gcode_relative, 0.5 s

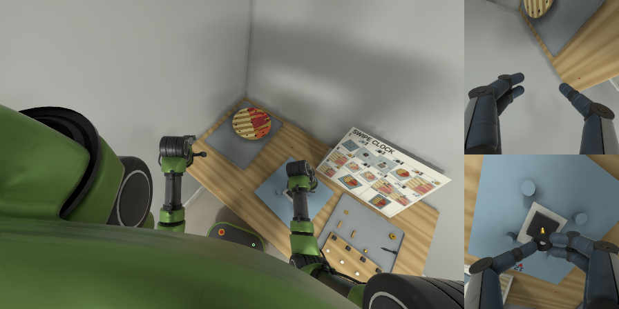R 436 -204 939, 0 0 -100, -10 100 0, 17, tips 0 -15 130, 12 19 131, -12 19 131. L 404 330 1113, 70 24 -67, -64 -21 -74, 55, tips 0 37 145, 12 -35 147, -12 -35 147. Base. Camera 92 22 1809, 43 16 -89, 34 -94 0

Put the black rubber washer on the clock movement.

T1 G91 G1 X0.0 Y0.1 Z-35.0 A0.0 B0.0 C0.0 S1.6
T2 G91 G1 X0.0 Y0.0 Z0.0 A0.0 B0.0 C0.0 S55.8
